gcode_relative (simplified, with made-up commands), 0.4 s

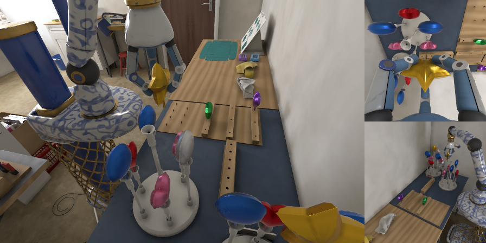R 449 -204 409, 0 0 -100, 54 84 1, 35, tips 0 -25 146, 21 12 147, -24 14 146. Base. Camera 601 -533 600, -23 73 -64, 97 24 -7

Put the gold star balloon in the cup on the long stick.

G91 G1 X-20.8 Y-48.2 Z-8.0 A0.0 B0.0 C0.0 S19.7
